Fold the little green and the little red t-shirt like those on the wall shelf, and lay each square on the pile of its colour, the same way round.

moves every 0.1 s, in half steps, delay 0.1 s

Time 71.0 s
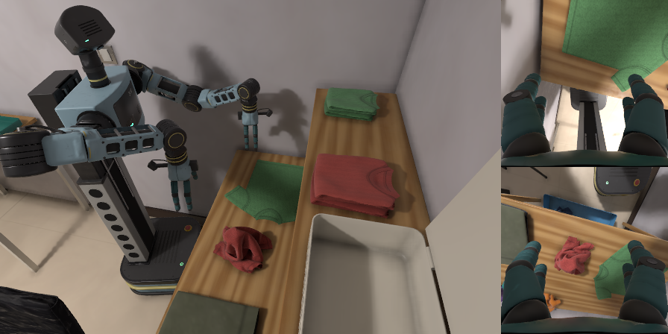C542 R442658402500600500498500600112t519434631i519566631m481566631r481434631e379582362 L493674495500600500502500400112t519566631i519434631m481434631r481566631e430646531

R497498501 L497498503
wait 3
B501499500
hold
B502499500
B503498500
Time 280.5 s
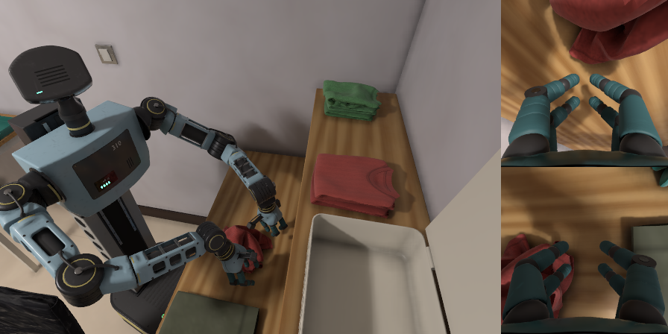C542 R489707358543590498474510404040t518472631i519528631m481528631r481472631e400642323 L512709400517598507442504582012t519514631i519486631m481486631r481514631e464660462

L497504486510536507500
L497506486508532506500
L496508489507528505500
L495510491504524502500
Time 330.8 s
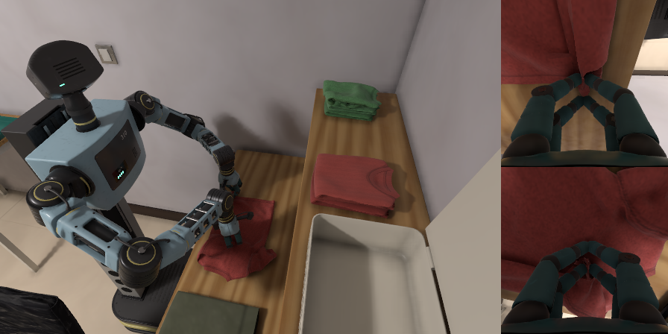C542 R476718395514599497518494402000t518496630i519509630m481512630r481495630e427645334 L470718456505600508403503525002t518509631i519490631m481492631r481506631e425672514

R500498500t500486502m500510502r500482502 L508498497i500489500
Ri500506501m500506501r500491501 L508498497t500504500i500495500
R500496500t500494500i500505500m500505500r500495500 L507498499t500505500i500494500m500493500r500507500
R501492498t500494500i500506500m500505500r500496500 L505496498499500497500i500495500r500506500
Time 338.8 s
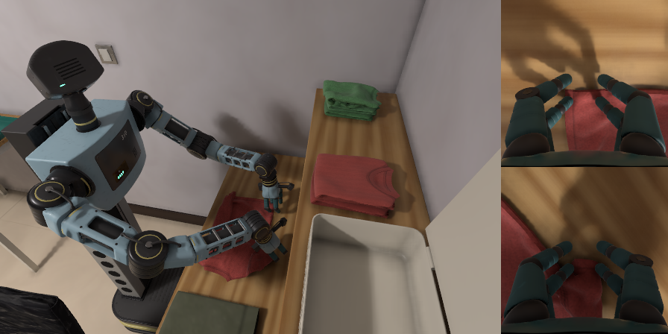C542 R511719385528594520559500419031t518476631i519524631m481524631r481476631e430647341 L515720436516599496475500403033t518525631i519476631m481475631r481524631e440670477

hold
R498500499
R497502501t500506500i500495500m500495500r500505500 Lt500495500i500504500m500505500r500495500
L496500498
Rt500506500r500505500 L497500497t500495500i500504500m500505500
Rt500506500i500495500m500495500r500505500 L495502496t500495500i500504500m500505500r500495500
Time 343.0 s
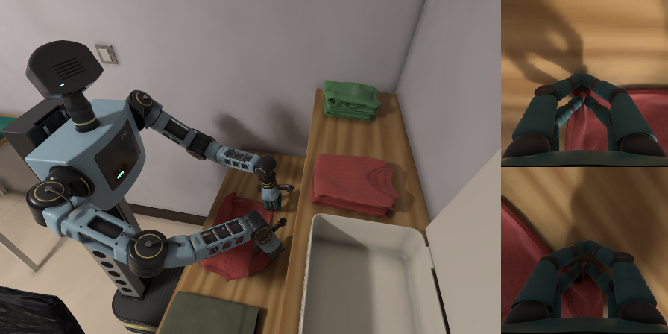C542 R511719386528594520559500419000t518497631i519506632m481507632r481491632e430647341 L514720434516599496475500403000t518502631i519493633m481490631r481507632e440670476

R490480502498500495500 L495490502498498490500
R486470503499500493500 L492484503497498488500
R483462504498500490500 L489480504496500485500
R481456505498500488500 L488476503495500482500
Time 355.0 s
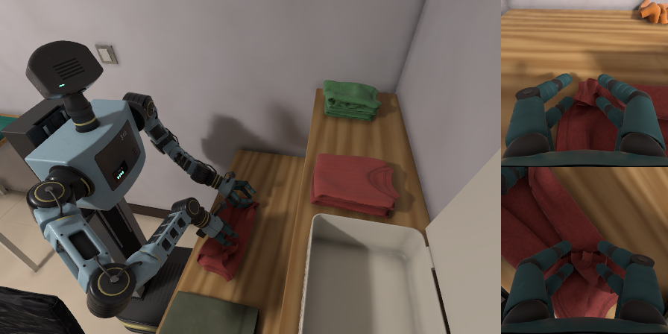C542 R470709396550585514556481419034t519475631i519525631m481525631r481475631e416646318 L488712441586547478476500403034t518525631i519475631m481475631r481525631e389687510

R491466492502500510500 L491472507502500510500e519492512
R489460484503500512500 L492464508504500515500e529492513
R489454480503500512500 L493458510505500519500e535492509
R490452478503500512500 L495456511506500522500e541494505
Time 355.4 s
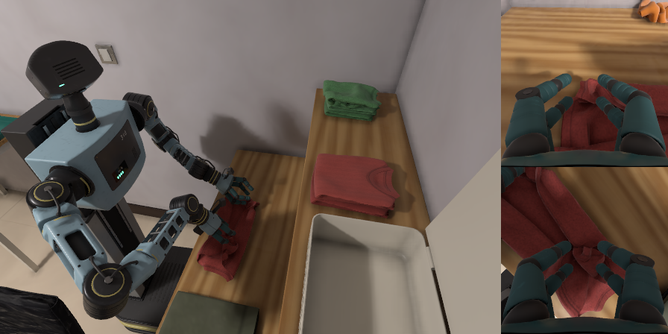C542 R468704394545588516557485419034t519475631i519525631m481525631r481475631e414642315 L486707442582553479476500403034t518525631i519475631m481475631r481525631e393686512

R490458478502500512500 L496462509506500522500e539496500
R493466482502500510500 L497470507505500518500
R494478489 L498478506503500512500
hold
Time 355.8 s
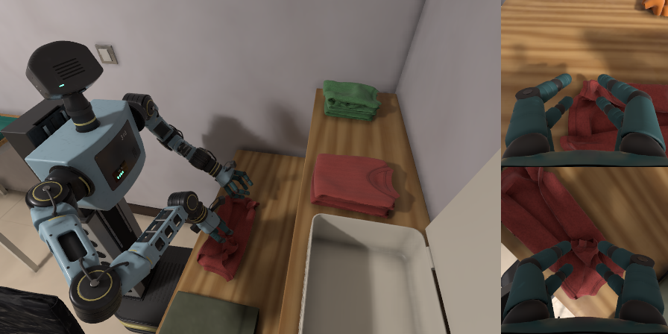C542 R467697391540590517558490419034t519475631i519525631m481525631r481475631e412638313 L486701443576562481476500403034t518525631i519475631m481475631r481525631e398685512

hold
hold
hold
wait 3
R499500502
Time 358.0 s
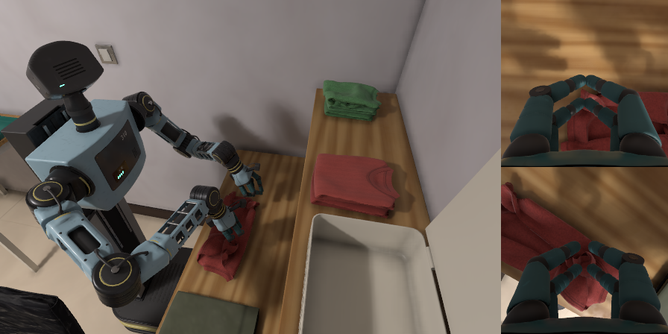C542 R480700392532594509529500404000t519492628i519506627m481506628r481494628e422641323 L499702438548587488476500403000t518509628i519494628m481493627r481507627e423683493

R534516497500530509500i500508504m500508503r500492503 L533506484506500527500
R533522495500530509500 L532512486507500525500r500507503e552466460
R532526492499530508500 L532524488505500524500
R532532492499530508500 L532532488506500522500
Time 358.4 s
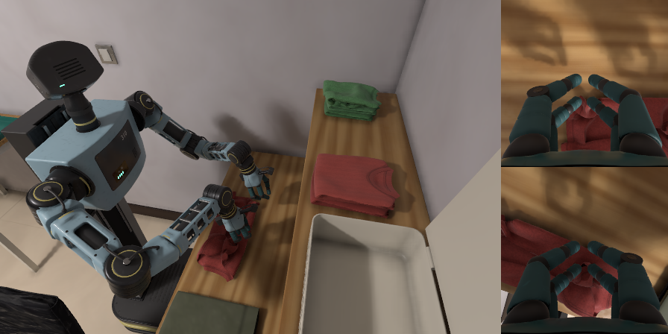C542 R486703391528596505512501401010t519486631i519513631m481513631r481487631e425642329 L505704436534594491476500403010t518513631i519487631m481487631r481513631e432678486

R525534493499526508500 L524536489504500517500
R518534495499520506500 L517536492503500512500
R508532497498512504500 L509536495
R500530500 L501534498501500503500
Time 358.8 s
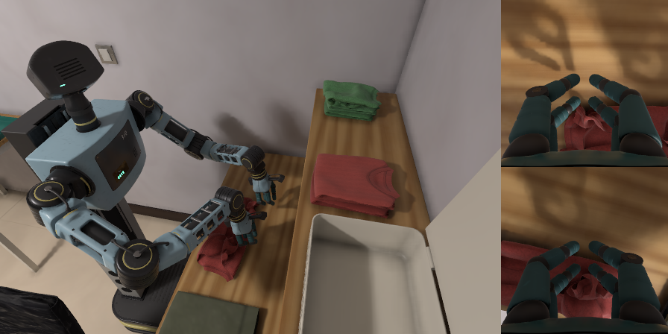C542 R491709390523597500498501400011t519486631i519513631m481514631r481486631e427645334 L509710434524597494476500403011t518514631i519486631m481486631r481514631e436675481

R495530502 L496532500
R492528503 L493530501
R490522502 L491524500
R488516503 L488518502
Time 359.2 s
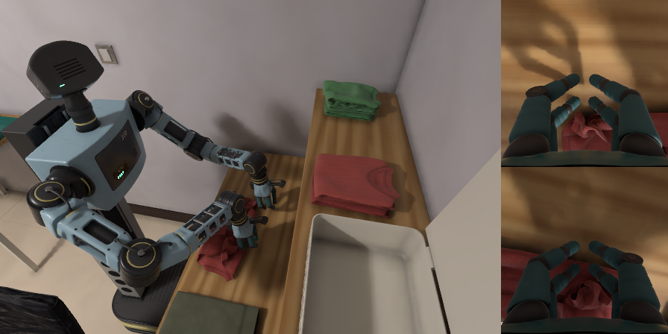C542 R490715390523597499496500400011t519486631i519513631m481514631r481486631e427647335 L509716434523597494476500403011t518514631i519486631m481486631r481514631e435676481

R483510504 L486510503
R478504506 L482504505
R473500506 L477500508
R468498508 L473498508
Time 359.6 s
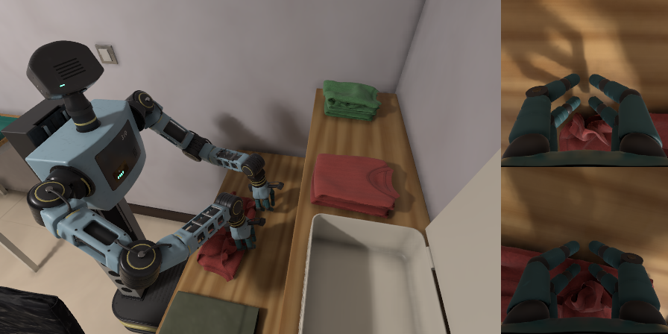C542 R488716391523597500496500400011t519486631i519513631m481514631r481486631e426648334 L507718434524597494476500403011t518514631i519486631m481486631r481514631e432678483

R465498506 L470498509
R464498508 L470496509
R466498509 L472496510
R467496510 L474494510
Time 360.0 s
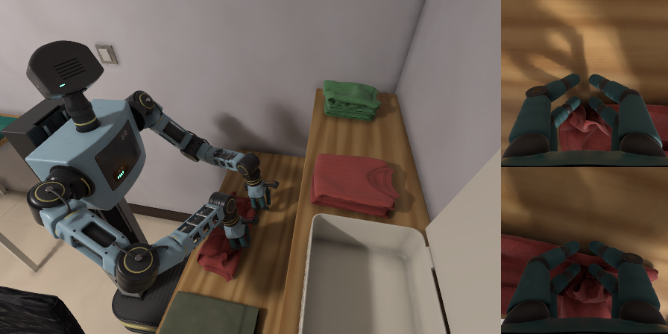C542 R482716392523597500496500400011t519486631i519513631m481514631r481486631e425648331 L502717436524597494476500403011t518514631i519486631m481486631r481514631e429680485

R468492508 L475494513
R466490507 L475494513
R466490507 L475494513
R468492508 L476494516
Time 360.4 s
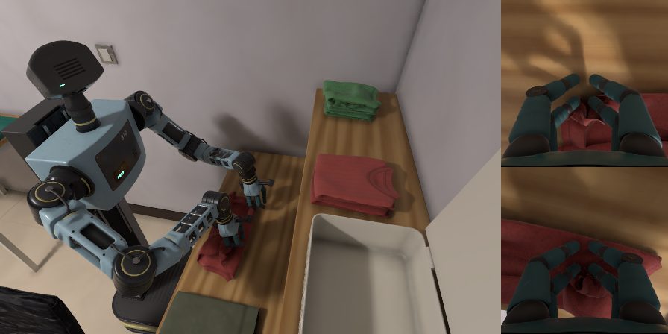C542 R477715394523597500496500400011t519486631i519513631m481514631r481486631e424648330 L498716438524597494476500403011t518514631i519486631m481486631r481514631e427682488

R468496508 L476496516
R468498508 L476498516e488504523
R468500508 L474500515499500497500
R467500510 L473502517
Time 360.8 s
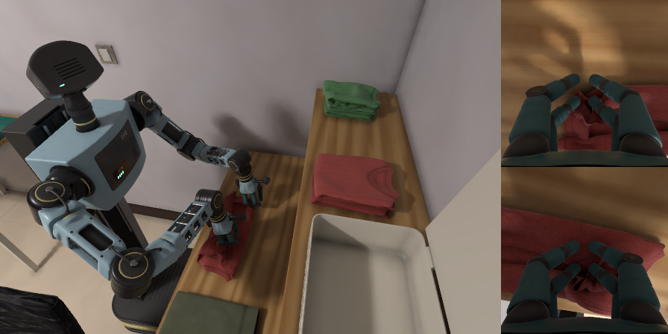C542 R472714395523597500496500400011t519486631i519513631m481514631r481486631e423648329 L494716440524597494476500403011t518514631i519486631m481486631r481514631e424683492

R466500509 L473500517500500496500
R466498507 L475502517500500496500
R466500507 L475502517498500495500
R466502507e499498497 L472502519498500495500
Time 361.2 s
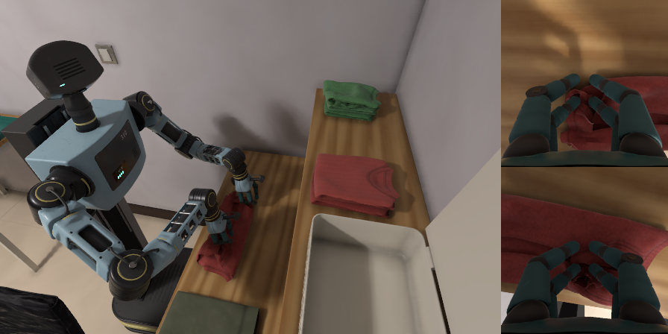C542 R466714396523597500496500400011t519486631i519513631m481514631r481486631e422649328 L490716443526596493476500403011t518514631i519486631m481486631r481514631e420684496

R468504508 L473502517498500495500
R471502507 L476500516500500496500
R476496505 L481494514499500493500
R480488500 L484486511499500493500
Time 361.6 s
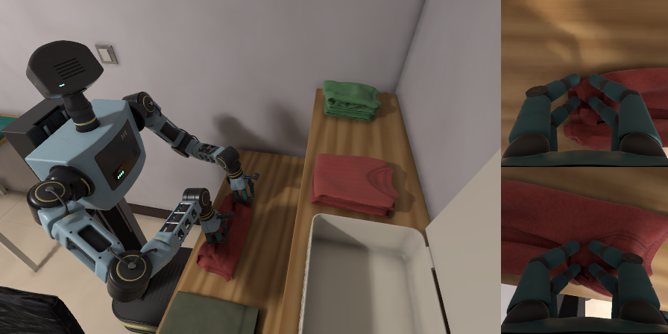C542 R461715397523597500496500400011t519486631i519513631m481514631r481486631e422649327 L486717446530595492476500403011t518514631i519486631m481486631r481514631e415685500

R485476495 L489476510500500491500
R486466492 L491468511500500491500
R489460491 L492462509497500492500
R490458489 L492460508497500492500
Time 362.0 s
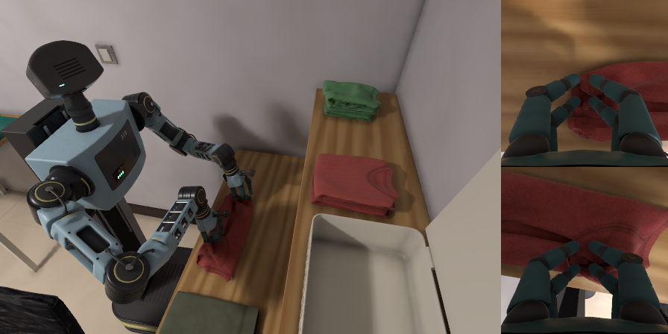C542 R459711397523597500496501400011t519486631i519513631m481514631r481486631e421647325 L485713447534593491476500403011t518514631i519486631m481486631r481514631e413685503

R491464492 L494466504
R492474492 L497474503500500496500
R495484496
L499492502
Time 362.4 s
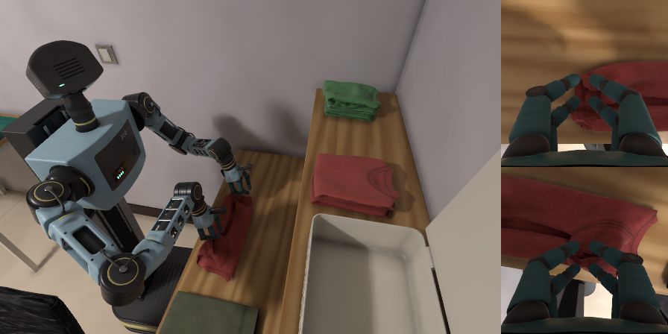C542 R458705395523597500496501400011t519486631i519513631m481514631r481486631e421645323 L484707448537592490476500403011t518514631i519486631m481486631r481514631e413685503

hold
L497498501
hold
hold
Rt500499500i500502500m500502500r500499500 Lt500501500i500499500m500499500r500501500
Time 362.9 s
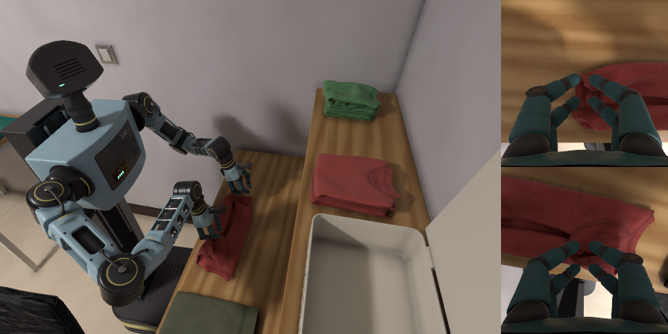C542 R458705395523597500496500400011t519486631i519513631m481514631r481486631e421644323 L484707448538592490476500403011t518514631i519486631m481486631r481514631e413685504

R498500499t500491500i500510500m500509500r500491500 L498500499500502500500t500509500i500491500m500491500r500509500
R499500497500496500500m500509500 Li500491500
R500500496500494500500i500507500 L497498501503506499500
R500500496500490500500 L497498501504510500500
R501500494500486500500 L496498500504516500500
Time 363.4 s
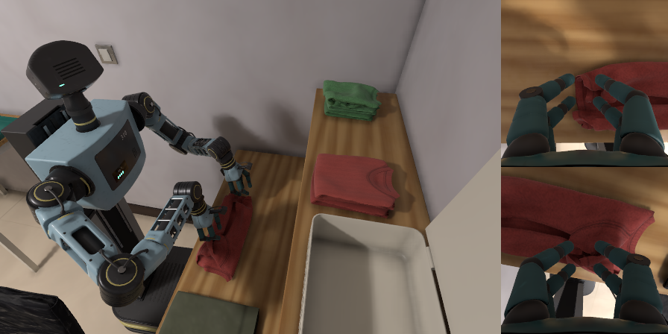C542 R458705395523597500498500400029t519477631i519522631m481522631r481478631e420644323 L484707448538592490474501404028t518522631i519478631m481478631r481522631e413685504

R500500491500482500500 L496500500506520502500
R501500487500480500500 L496500500506524502500
R502500486500478500500 L496498500508526501500
R502500486500474500500 L494498499508530501500
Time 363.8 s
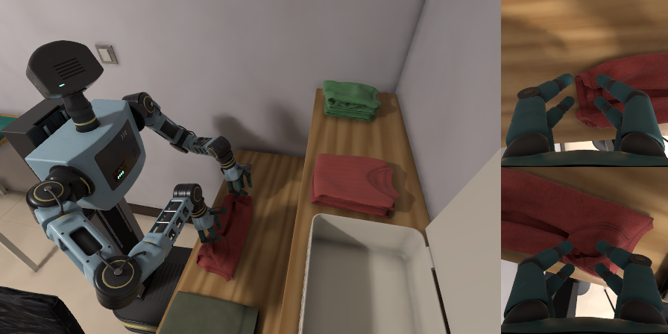C542 R458705393523597502509500400029t519477631i519523631m481523631r481477631e419643320 L483707448535593489462503407029t518523631i519477631m481477631r481523631e414684506

R503500484500470500500 L494498499510532502500e517484516
R503500484500468500500 L494500499510536502500
R503502482500466500500 L496500500512538503500
R503502482500464500500 L496498500512540503500
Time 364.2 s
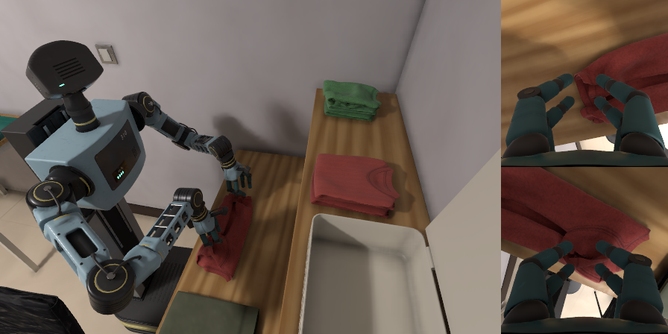C542 R459705391522597506526500403030t519477631i519523631m481523631r481477631e416642317 L483707448532594488445508417029t518523631i519477631m481477631r481523631e417681508

R504502480500462500500 L494498499512542503500
R504500480500460500500 L494498499512544503500
R505500478500458500500 L494500499514546502500
R502502479500458500500 L494500499514548502500
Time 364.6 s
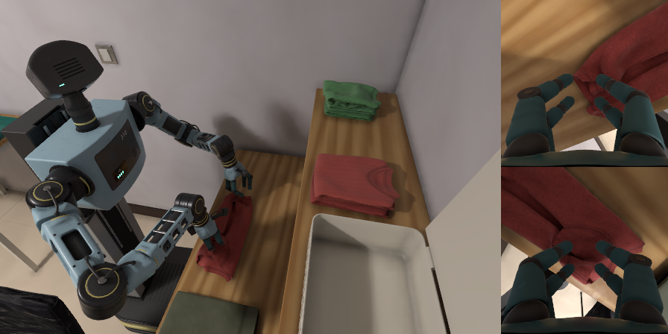C542 R460706387520597511547500412030t519477631i519523631m481523631r481477631e414640314 L482707448528595488427513433029t518523631i519477631m481477631r481523631e420679510

R503502477500458500500 L494498499514548504500
R502502479498458499500 L493498501514548504500
R504502480498458499500 L493498501514548504500
R504502480498460499500 L494500499514546504500
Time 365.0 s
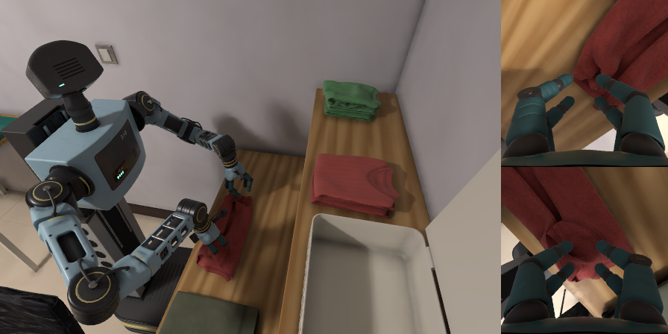C542 R461706384517597515567500426030t519477631i519523631m481523631r481477631e411639312 L481707448523597489411516458029t518523631i519477631m481477631r481523631e423676511

R504500480499460502500 L494500499514544504500
R504500480499462502500 L494498499513542501500
R504500480500464500500 L494498499512542503500
R503502482500466500500 L494498499512540503500
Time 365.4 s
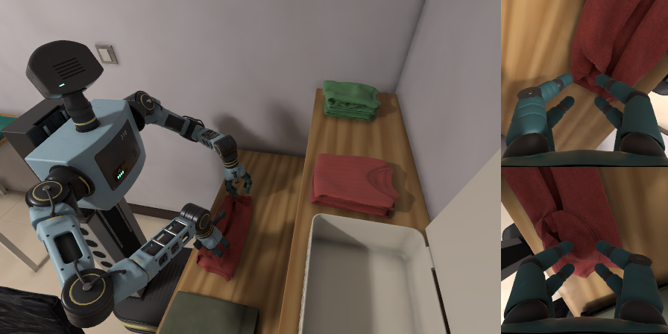C542 R462707380512598518582500443030t519477631i519523631m481523631r481477631e410638310 L480707448519598491403517484029t518523631i519477631m481477631r481523631e426674512

R503502484500468500500 L494500499512536503500
R505500485500470500500 L494500499510534502500
R504500486500472500500 L496500500508530501500
R503500488500476500500 L496498500508526501500
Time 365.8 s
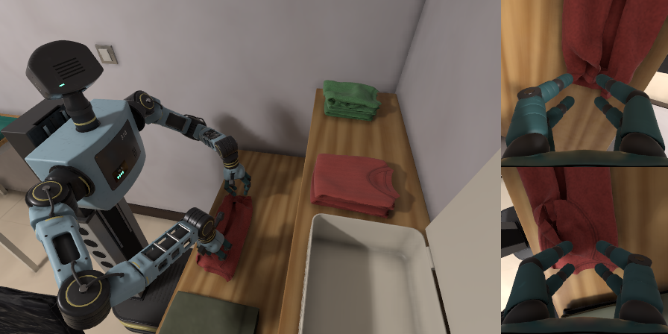C542 R462707378509598520592500460030t519477631i519523631m481523631r481477631e409637310 L479707448516599494401516506029t518523631i519477631m481477631r481523631e428672512

R500500489500478500500 L496498500506524501500
R500500491500482500500 L496500500506520502500
R499500493500486500500 L496500500504516502500
R501500494498490499500 L497500501504510502500
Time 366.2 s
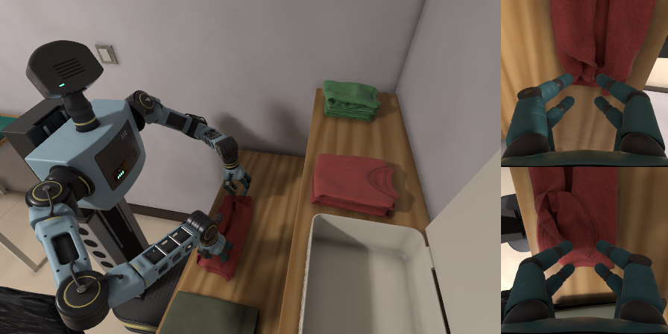C542 R463707376506598521596500471030t519477631i519523631m481523631r481477631e409637309 L479707448514599496403515520029t518523631i519477631m481477631r481523631e429671512

L497498501503508499500
R498500499500496500500
hold
L498500499500500500500
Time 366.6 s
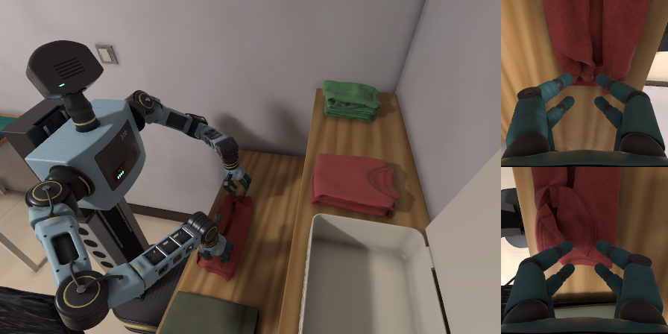C542 R463707375506598520597500475030t519477631i519523631m481523631r481477631e409637309 L479707448514599496404514524029t518523631i519477631m481477631r481523631e430671512

hold
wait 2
R502500501t500494500i500506500m500506500r500494500 L500500500t500504500i500496500m500496500r500504500
R504504500 L503504499501500503500
R504510500498500499500t500496500 L502510494
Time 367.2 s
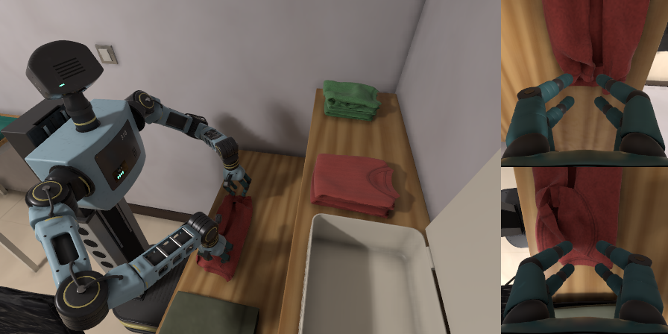C542 R463707375505598521597500475035t519474631i519525631m481525631r481475631e409637310 L479707448514599496404514524033t518525631i519475631m481476631r481524631e430671511

R504516502i500502500m500502500 L501516492500500504500m500498500
R501522503 L498522490500500504500
R498526504 L496526489501500507500
R496528505499500497500 L494530489501500507500
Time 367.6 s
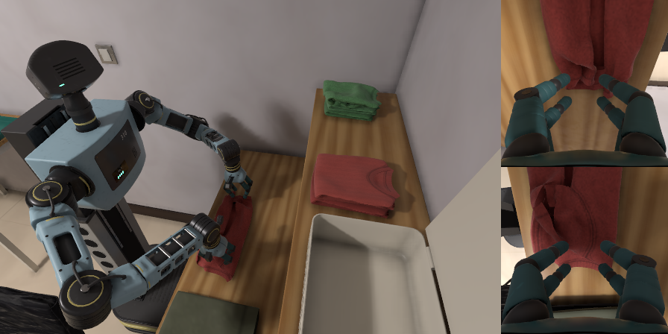C542 R464711375505598520597500475040t519472631i519528631m481528631r481471631e410639311 L479710446511599497404511524037t518527631i519473631m481473631r481527631e430672509

R495530507 L494532489501500507500
R493530506 L494532489501500507500
R495528507501500498500e505504504 L494530489501500507500
R494526504e505504504 L493528491502500505500
